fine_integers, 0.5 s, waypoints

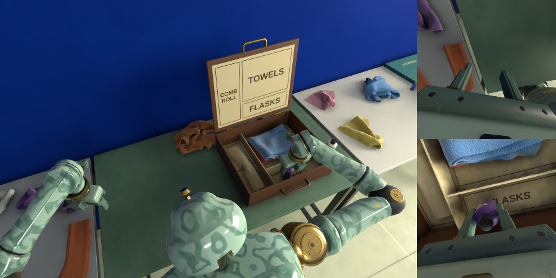R 422 -431 75, 14 0 -99, 0 -100 0, 41. L 503 297 193, 9 0 -100, -49 -87 -5, 59. Base. Camera 17 48 924, 62 -22 -75, -38 -93 -5
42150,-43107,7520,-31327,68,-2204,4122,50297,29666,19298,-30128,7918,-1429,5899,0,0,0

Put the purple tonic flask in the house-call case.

42102,-42979,6548,-31325,75,-2222,98,50303,29670,19292,-30131,7918,-1428,5899,10,18,-1
